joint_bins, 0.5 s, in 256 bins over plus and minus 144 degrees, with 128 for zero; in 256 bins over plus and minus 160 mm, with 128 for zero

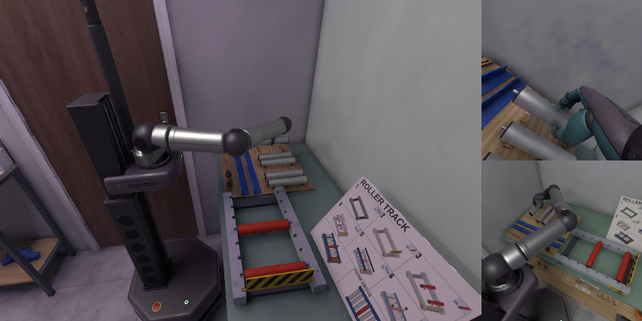R joints 19 89 79 63 -36 50 -68, 629 287 126, 0 27 -96, 1 96 27, 31, tips 15 22 124, 24 68 125, 6 68 125, -10 43 56, -22 41 51. Torso joints 734. Base. Camera 325 -833 745, 9 83 -55, 99 -13 -3

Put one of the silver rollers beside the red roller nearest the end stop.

142 126 127 137 128 132 125 43 128 128 128 128 128 128 128 128 128 128 128 128 128 128 128 127 128 128 128
